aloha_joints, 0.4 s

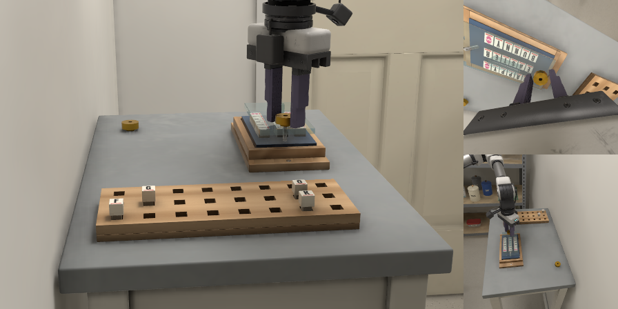R joints -22 104 94 125 81 79 -116, 544 -254 926, 0 -1 -100, -25 97 -1, 34. Torso joints 651. Base. Camera 1052 552 1168, -44 -84 -30, -88 47 0
[-0.392, 1.808, 1.643, 2.182, 1.421, 1.372, -2.023, 0.31, 0.651, 0.000, 0.000, 0.000]

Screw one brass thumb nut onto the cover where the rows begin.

[-0.388, 1.854, 1.671, 2.182, 1.395, 1.324, -2.822, 0.00, 0.652, 0.000, 0.000, 0.000]
